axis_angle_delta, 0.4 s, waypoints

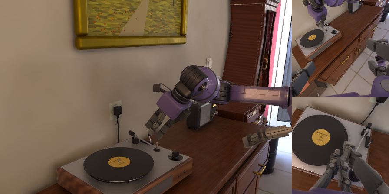R 730 -246 208, 41 -41 -82, -70 -71 0, 4. L 555 159 327, 4 -81 -58, -100 -5 0, 128. Camera 930 636 551, -18 -95 -24, -98 19 2

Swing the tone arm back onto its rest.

right position: 1.1 -0.1 -0.7; gripper: 0.7
left position: 0.0 0.0 0.0
